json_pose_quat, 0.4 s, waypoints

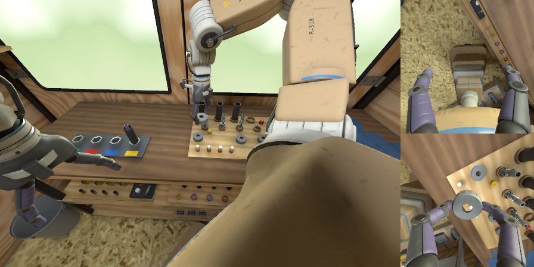R 341 -412 197, 0 0 -100, 13 -99 0, 46, tips 0 -32 146, 0 31 146. L 347 -2 253, 0 0 -100, 0 -100 0, 126, tips 0 75 146, 0 -74 147. Base. Head -52 45. Camera 77 -67 541, 43 -56 -71, -79 -62 0
{"right": {"position": [0.341, -0.412, 0.197], "rotation": [0.002, 0.998, 0.064, -0.001], "gripper": 0.046, "thumb": [0.000, -0.032, 0.146], "index": [0.000, 0.031, 0.146]}, "left": {"position": [0.347, -0.002, 0.253], "rotation": [0.001, -1.000, 0.000, 0.001], "gripper": 0.126, "thumb": [0.000, 0.075, 0.146], "index": [0.000, -0.074, 0.147]}, "base": [0.000, 0.000, 0.000], "head": [-0.907, 0.786]}

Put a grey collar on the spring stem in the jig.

{"right": {"position": [0.340, -0.412, 0.197], "rotation": [0.004, 0.998, 0.063, -0.002], "gripper": 0.032, "thumb": [0.000, -0.015, 0.141], "index": [0.000, 0.006, 0.138]}, "left": {"position": [0.346, -0.002, 0.253]}, "base": [0.029, 0.020, 0.000]}
